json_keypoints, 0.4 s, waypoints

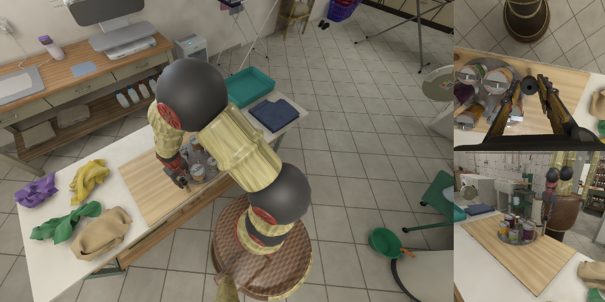R 429 127 175, 0 0 -100, -26 97 0, 38. Camera 32 153 1007, 42 -31 -85, -59 -80 0
{"arm": {"points": [429.2, 126.2, 294.8, 436.5, 98.5, 174.7, 421.3, 154.6, 174.9]}}

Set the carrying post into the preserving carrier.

{"arm": {"points": [479.5, 73.7, 423.6, 492.7, 54.1, 303.6, 466.0, 92.9, 303.6]}}
